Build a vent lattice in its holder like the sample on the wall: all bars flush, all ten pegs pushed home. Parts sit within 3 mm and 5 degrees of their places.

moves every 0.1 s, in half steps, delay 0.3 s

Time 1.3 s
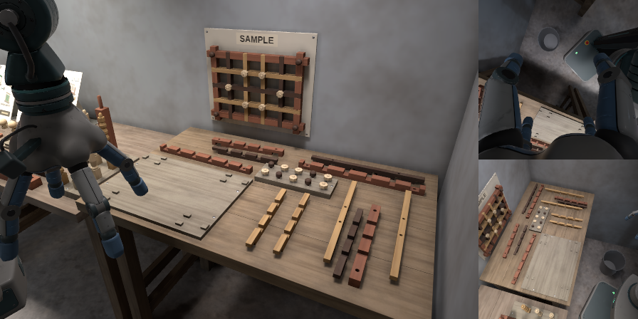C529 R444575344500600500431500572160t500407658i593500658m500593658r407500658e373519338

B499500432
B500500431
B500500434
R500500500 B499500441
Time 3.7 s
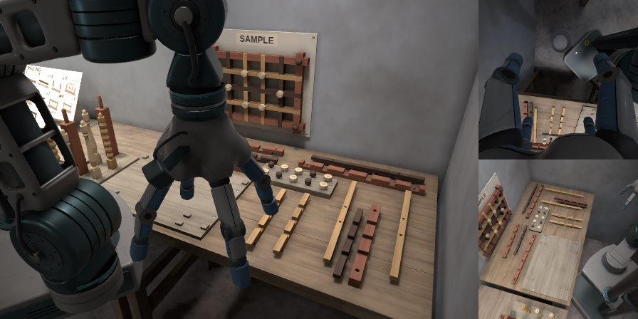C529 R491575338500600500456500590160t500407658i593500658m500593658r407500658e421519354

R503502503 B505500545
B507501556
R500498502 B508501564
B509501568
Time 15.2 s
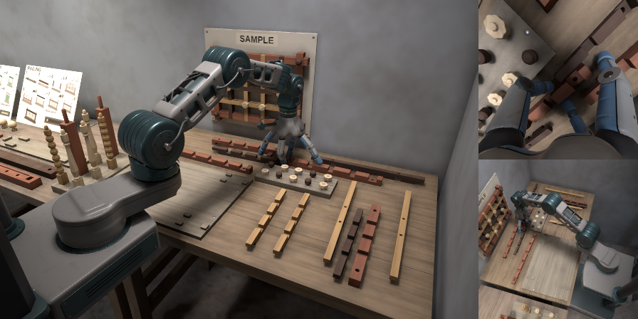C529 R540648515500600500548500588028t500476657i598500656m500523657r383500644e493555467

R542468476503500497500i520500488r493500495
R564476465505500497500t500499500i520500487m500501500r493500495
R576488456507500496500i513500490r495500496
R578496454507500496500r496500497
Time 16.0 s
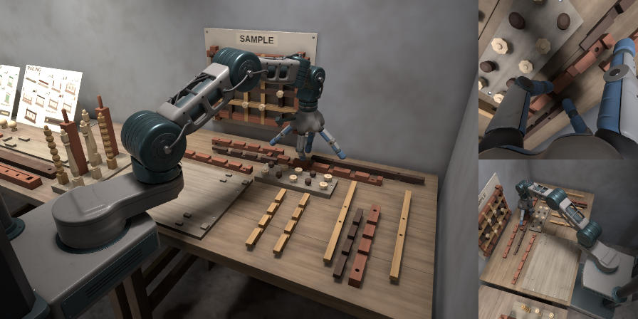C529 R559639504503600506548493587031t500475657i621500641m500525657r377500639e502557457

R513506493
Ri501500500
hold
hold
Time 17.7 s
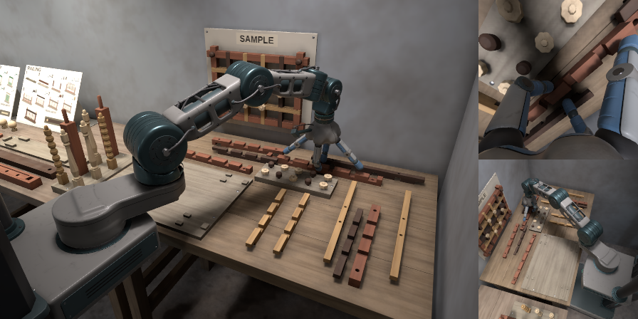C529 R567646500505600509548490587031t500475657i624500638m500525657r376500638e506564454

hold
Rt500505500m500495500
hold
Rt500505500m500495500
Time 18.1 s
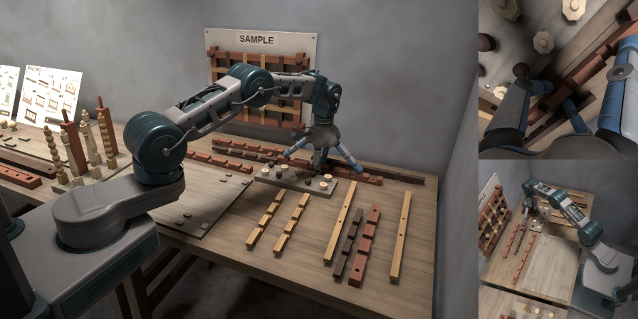C529 R567648500505599509548490587031t500475657i624500638m500525657r376500638e506564455

Rt500505500m500495500
Rt500506497m500491496
Rt500517490i497500503m500475485r503500503
Rt500526483i493500506m500462472r507500506
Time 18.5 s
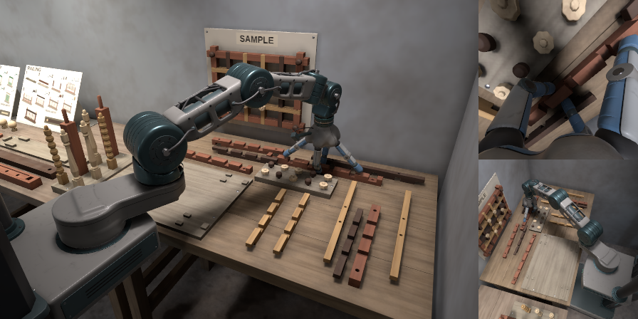C529 R567648500505599509548490587021t500480658i624500638m500520658r376500638e506564455

Rt500523485i493500506m500465475r507500506
Rt500525485i493500506m500463473r507500506
Rt500526484i493500505m500461471r507500505
Rt500526483m500460469
R500494500
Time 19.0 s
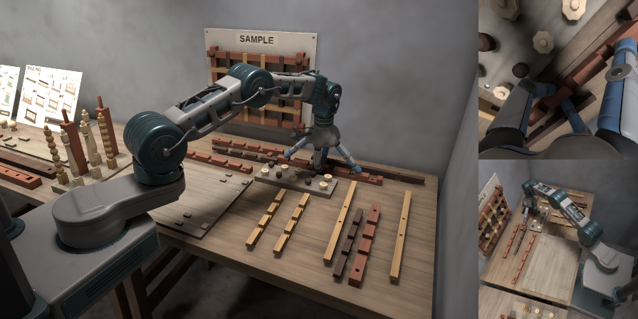C529 R567648500505599509548490587017t500482656i620500642m500518657r381500642e506564455

R500474500t500526484i493500505r507500505
R494452499
R471436500
R445434502
R417450504
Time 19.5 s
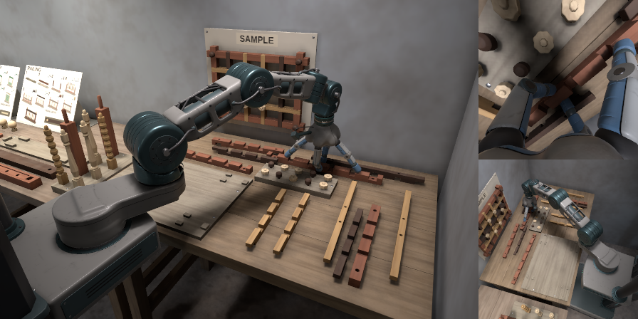C529 R567644500505599509548490587017t500482656i619500643m500518657r382500643e506561454

R398470502
R390484502498498502500e438428487
R388492502
R389496500
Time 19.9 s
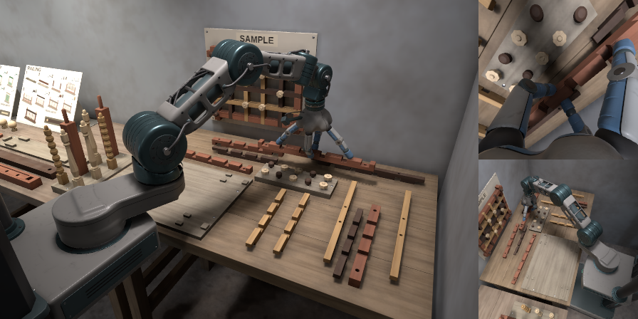C529 R554633500506599509548489587017t500482656i619500643m500518657r382500643e494542453

R386498505
R388500502
R390500502
R390498502497500503500
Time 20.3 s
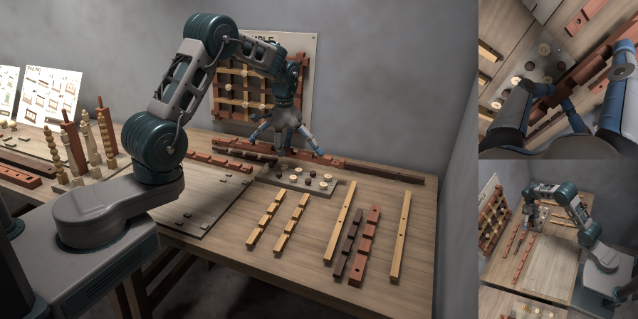C529 R530632501505599509548490587017t500482656i619500643m500518657r382500643e480531450

R388498504
R388500504
R390500502
R390500502
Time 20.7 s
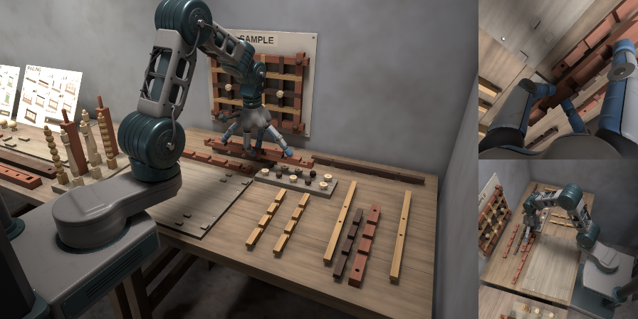C529 R506632502505600508548491587017t500482656i619500643m500518657r382500643e467524449

R390500502498498502500
R392506504
R396512503
R410520502
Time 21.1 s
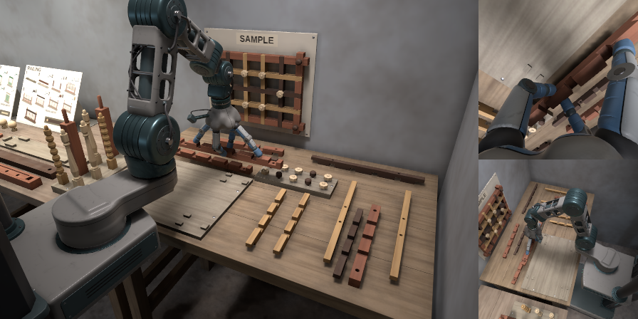C529 R482632502505600508548491587017t500482656i619500643m500518657r382500643e454520447

R431528501
R457532501
R480532500
R492520500
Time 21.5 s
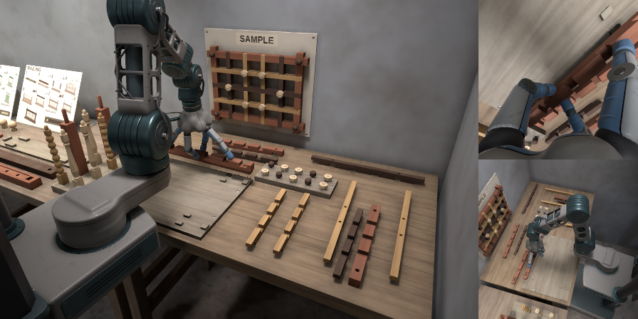C529 R462635503504600507547492588017t500482656i619500643m500518657r382500643e446520449

hold
hold
hold
hold
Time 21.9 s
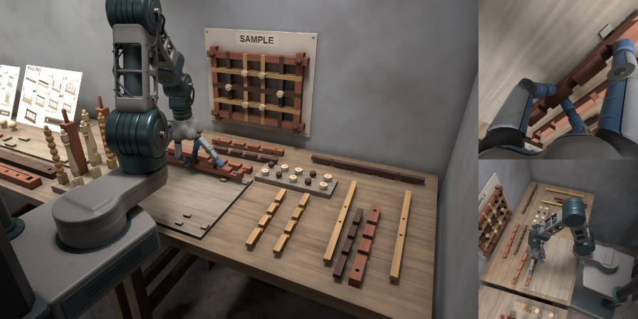C529 R457641503504600507547492588017t500482656i619500643m500518657r382500643e445521453

hold
R500502500
R502504500502500498500t500525485i493500505r507500505
R502506500
R500508500
R500508500
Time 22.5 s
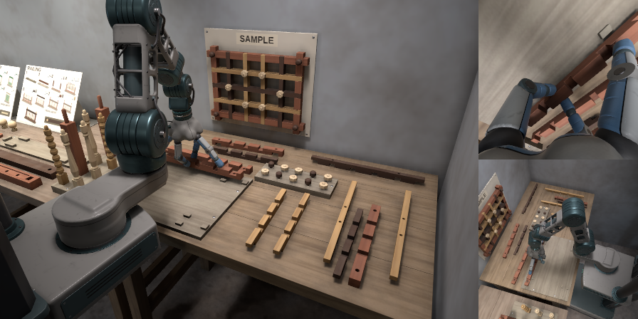C529 R457641503504600507547492588017t500482656i619500643m500518657r382500643e445521453

R500508500
R500508500
R500508500
R500508500
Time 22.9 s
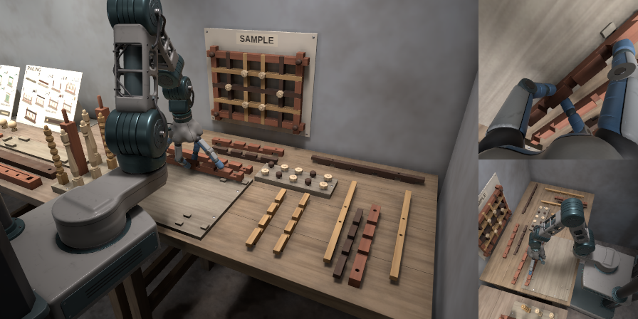C529 R458643503505600508547491588017t500482656i618500643m500518657r382500643e445521455

R502508500
R500506500
hold
hold
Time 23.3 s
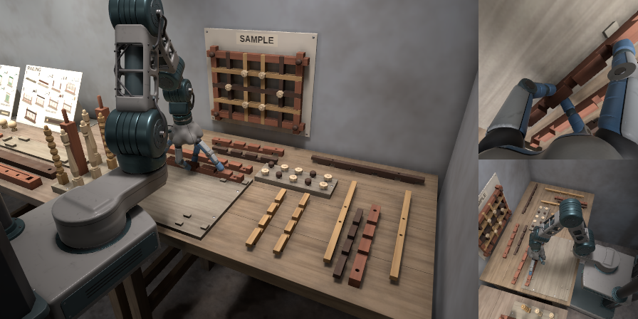C529 R458645503504600508547491588017t500482656i618500643m500518657r382500643e446522456

hold
Rt500519490i495500504m500469479r505500504
R500500500t500507497i498500501m500488494r502500501
Rt500499500i499500500m500501500r501500500
Rt500497500i499500500m500503500r501500500
Ri500500501r500500501
Ri499500501r501500501
hold
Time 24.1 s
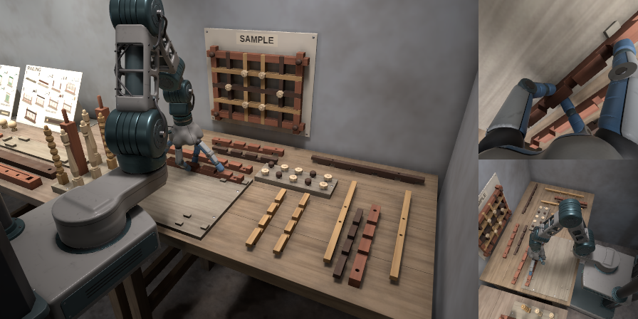C529 R458645503504600508547491588021t500480657i619500642m500520657r382500642e446522456

Ri499500500r501500500
Ri499500501r501500501
hold
hold
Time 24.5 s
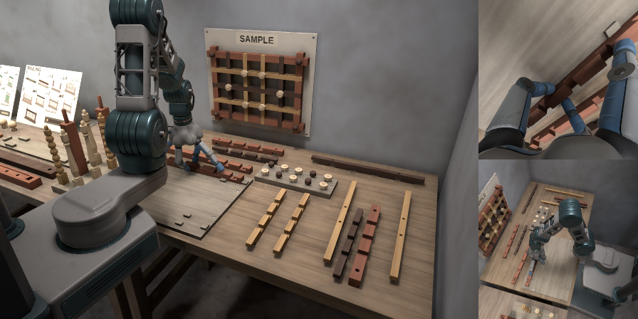C529 R458645503504600508547491588024t500478657i619500642m500521657r382500642e446522456

R502492500i498500502
R502482500t500499500m500501500
R500470502i499500501
R502462510i501500499m500502500r499500499
R511460530497502503500t500499500i504500497m500503500r496500497
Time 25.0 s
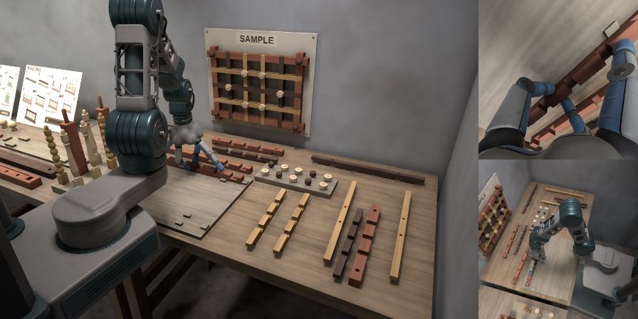C529 R458643503505600508547491588024t500478657i618500643m500521657r382500643e445521455

R522466552493502504500t500498500i505500496r495500496
R527482566491502504500t500498501i505500496r495500496
R528496570493502504500
R524510562495504503500
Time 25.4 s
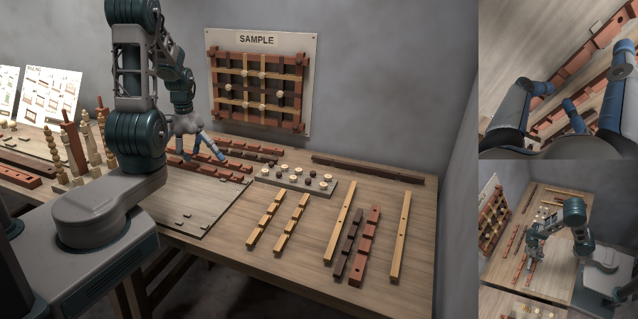C529 R460635509503600506548494588028t500477657i621500641m500524657r379500641e446521454

R520520551497502503500i501500499r499500499
R511526532498500502500
R505526513
R503518503
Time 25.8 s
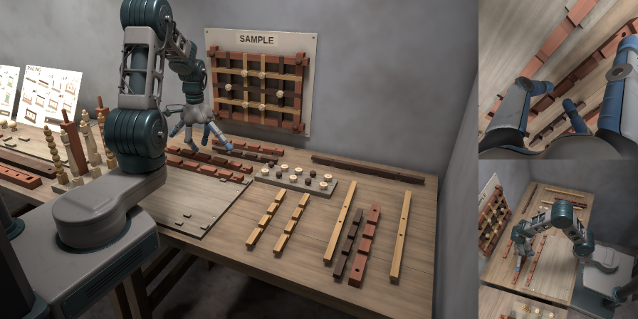C529 R465637522500600500550500587030t500475658i623500639m500525657r377500639e450527467

hold
hold
hold
hold
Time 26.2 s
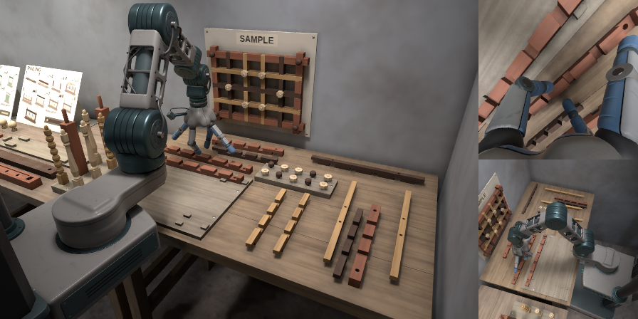C529 R466640524500600500549500587031t500475658i624500638m500525657r376500639e451530470

R500512500
R500524498
R500528498
R500524500
R500520500
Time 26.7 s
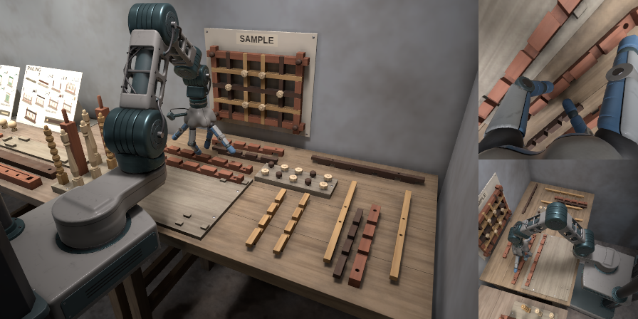C529 R466642524500600500549500587031t500475658i624500638m500525657r376500639e451530471

R500516500
hold
hold
hold
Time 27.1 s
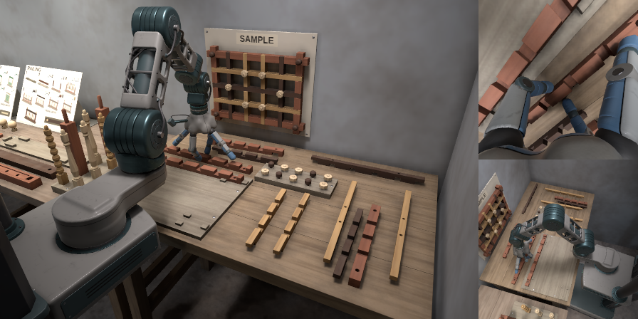C529 R466647524500600500549500587031t500475658i624500638m500525657r376500639e452532473

Rt500505500m500496501
hold
Rt500506500
Rt500505500m500494500
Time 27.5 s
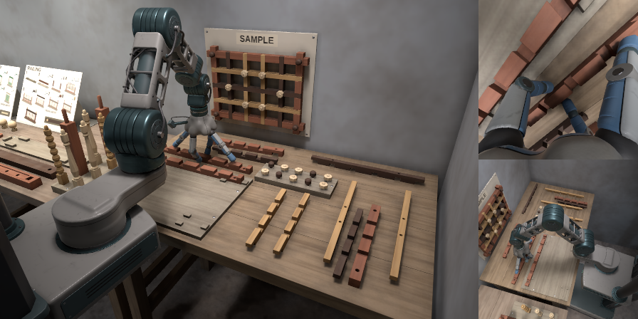C529 R466648524500600500549500587029t500476658i624500638m500524657r376500639e452532473

Rt500504498m500494497
Rt500512493i498500502m500481489r502500502
Rt500519488i494500505m500470481r506500505
Ri493500506r507500506
Rt500522486i493500506m500466476r507500506
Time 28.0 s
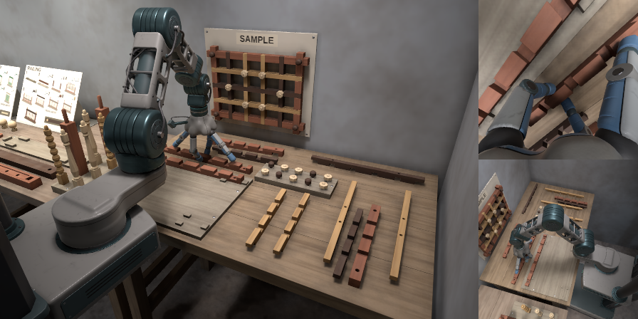C529 R466648524500600500549500587020t500481658i624500638m500520658r376500639e452532473

Rt500524485i493500505m500463473r507500505
Ri493500505m500462472r507500505
Rt500525484i493500505m500461471r507500505
Ri493500505r507500505
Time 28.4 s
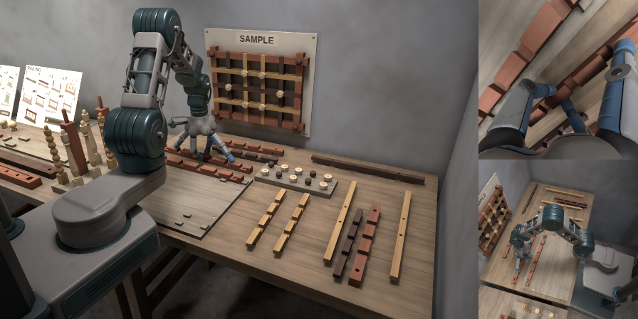C529 R466648524500600500549500587017t500483656i619500643m500519657r381500643e452532474

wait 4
R502476498
R499452494
R489438478
R478436458
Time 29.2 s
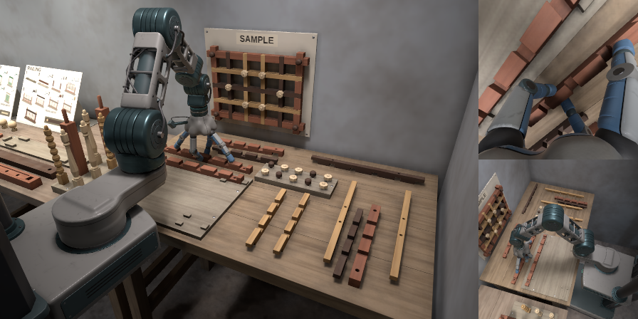C529 R466647524500600500549500587017t500483656i618500643m500519657r382500643e451532472

R467450434
R458468413498500500500
R454482406
R454492404498498500500
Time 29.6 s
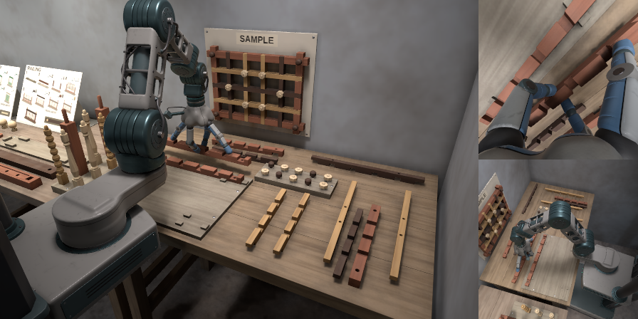C529 R463635517500600501550499587017t500483656i618500643m500519657r382500643e447523460

R452498404
R453498408e490490416
R463498426e513496428
R475500444e539500446
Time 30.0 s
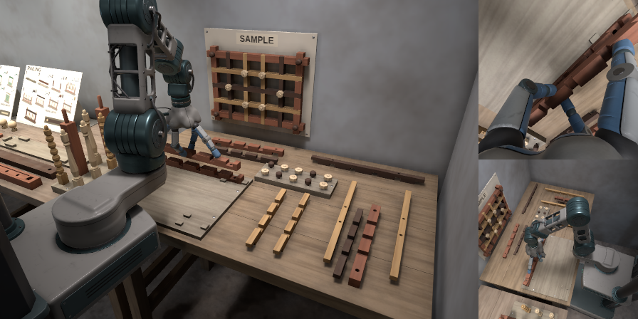C529 R453632497500600501549499587017t500483656i618500643m500519657r382500643e442518442

R479500453e548500459
R477500454498498502500e543500462
R471500443e539500456
R464500430e538502449
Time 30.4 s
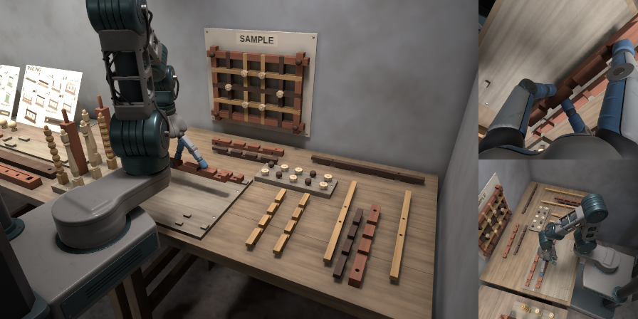C529 R446632483501600501549499587017t500483656i618500643m500519657r382500643e447517428

R462502420e533502446
R459508415498498500500t500524485i493500505m500461470r507500505
R459516419
R464524430498498502500
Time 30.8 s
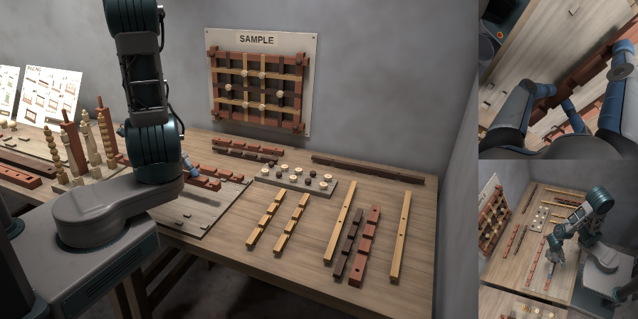C529 R439632470501600500548499588017t500483656i618500643m500519657r382500643e455517418

R474530446
R485532469
R493528485
R497514497e488506503
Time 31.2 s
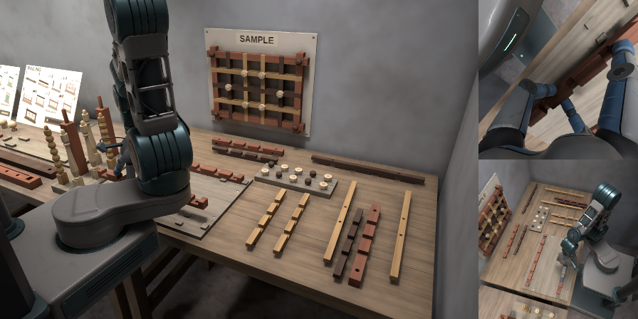C529 R431636454501600500548499588017t500483656i618500643m500519657r382500643e456518412

hold
hold
hold
R500500500
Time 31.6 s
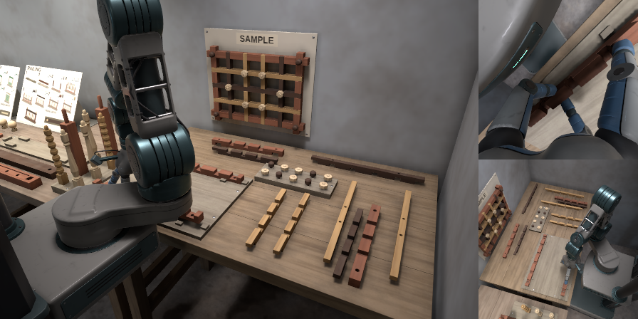C529 R430641451500600500547500588017t500483656i618500643m500519657r382500643e453519413

hold
R500502498502500500500
R500506498505500497500
R500508498
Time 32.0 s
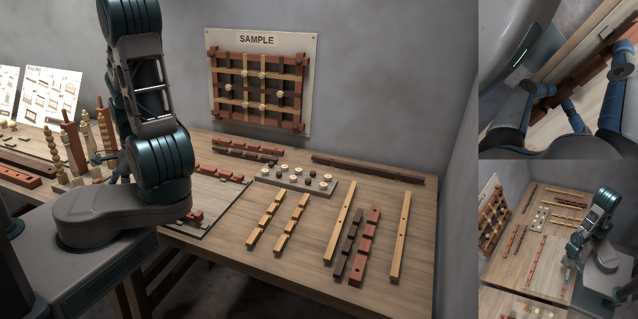C529 R430641451500600500547500588017t500483656i618500643m500519657r382500643e453519413

R498508500e490506500
R500508500e489506498
R502508498e492506500
R500508500m500460469e492506502
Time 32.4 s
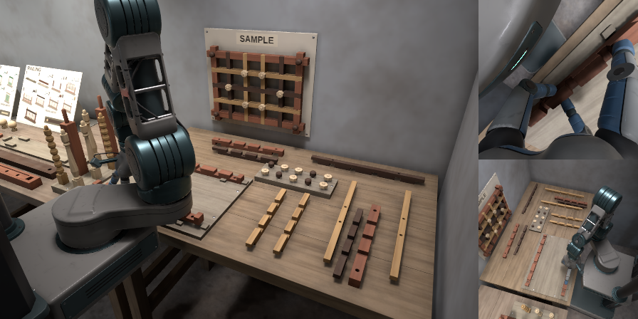C529 R430642451501600502547498588017t500483656i618500643m500519657r382500643e452519413

R500508500e494506501
R500508500e494506501
R500510500e492506502
hold
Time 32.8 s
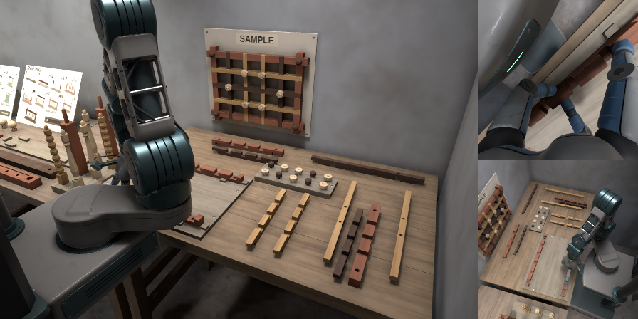C529 R430644451501600502547498588017t500483656i618500643m500519657r382500643e450520414

hold
hold
R500502500
Rt500518489i495500504m500468478r505500504
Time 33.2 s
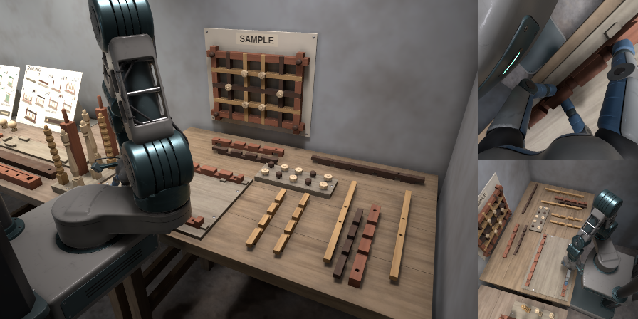C529 R430645451501600502547497588017t500483656i618500643m500519657r382500643e449521414

Rt500506497i498500501m500488494r502500501
Rt500499500i499500500m500501500r501500500
Rt500497500i499500500m500503500r501500500
Ri500500501r500500501
Ri501500500r501500501
Ri499500501
Rr501500501
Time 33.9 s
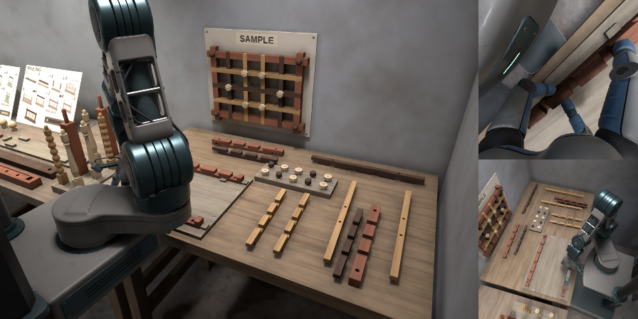C529 R430645451501600502547497588023t500480656i618500642m500522657r382500642e449521414

Ri497500502r502500501
Ri498500501r502500502
Ri498500502
R502500500
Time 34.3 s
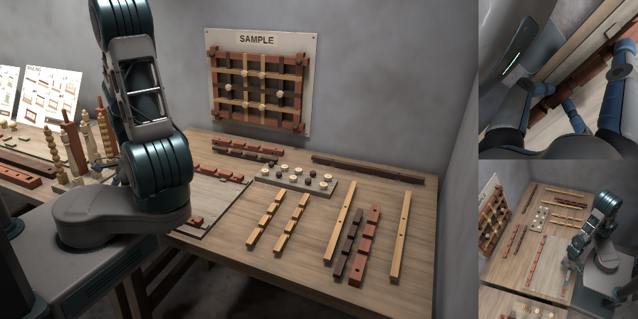C529 R430645451501600502547497588024t500479656i620500642m500522657r381500642e449521414

R502492498i497500502r503500502
R502482498t500501500m500499500r502500501
R509468496500498500500i499500501
R523460493500494498500i501500499r499500499
R552462486502488498500t500499500i504500497m500501500r496500497e526492435
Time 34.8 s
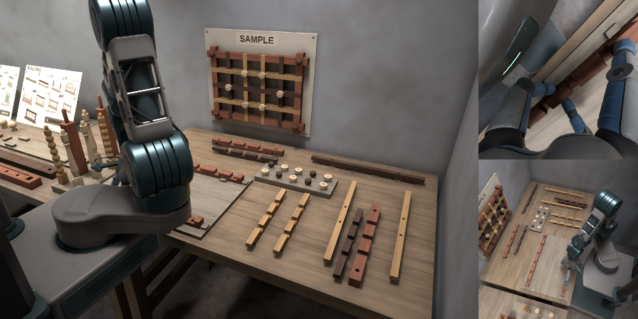C529 R430644451501600502547498588024t500479656i618500643m500522657r383500644e450520412

R579472476502482500500t500498501i505500496r495500496e519496418
R595482469502476500500t500497501i505500496r495500496e508498418
R602488469503472497500i504500497r496500497e499498431
R604494471503470497500r497500498e494500444
